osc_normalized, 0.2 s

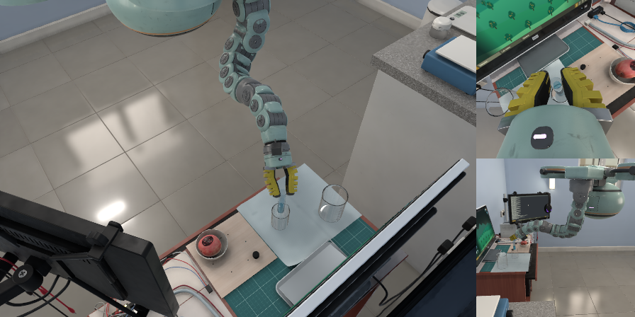R 383 -468 929, 24 -79 -57, -96 -29 0, 15. Camera 372 -1000 1711, -12 62 -77, 99 14 -4

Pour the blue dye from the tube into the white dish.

[-0.068, -0.037, 0.064, 0.053, -0.080, -0.099, 0.67]
